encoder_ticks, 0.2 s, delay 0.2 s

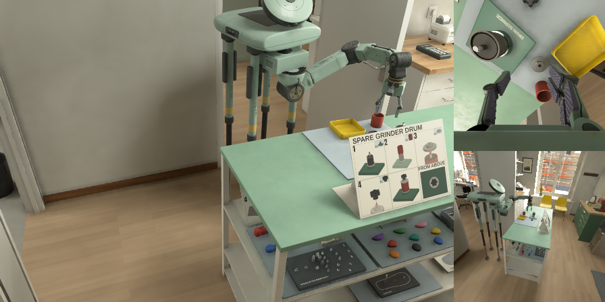R joints -80 114 75 95 -116 -102 -137, 653 216 1034, 0 0 -100, -90 -43 0, 72. Torso joints 618. Base. Camera 1624 -1267 1891, -70 45 -55, 54 84 0
1138,3349,2900,3131,725,893,490,72,618,0,0,2048

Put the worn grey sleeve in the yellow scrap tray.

1311,3367,2966,2911,756,861,546,72,618,0,0,2048
